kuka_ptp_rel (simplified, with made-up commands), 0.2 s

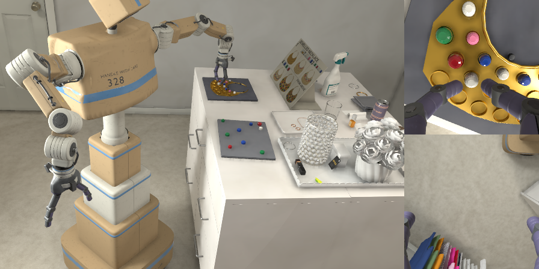R joints -47 138 11 79 -49 38 30, 405 -524 177, 0 0 -100, 0 100 0, 126, tips 0 -74 146, 0 74 147. L joints 79 98 -119 44 -61 29 -152, 49 771 45, 0 0 -100, 97 -26 0, 20, tips 0 19 146, 0 -18 147. Torso joints 620. Base. Camera 1188 -994 1071, -47 68 -56, 78 62 9

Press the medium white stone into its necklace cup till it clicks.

L: GRIP(19.8)
L: SET_thumb({thumb_x 0.0, thumb_y -1.9, thumb_z 0.1})
L: SET_index({index_x 0.0, index_y 2.2, index_z 0.1})
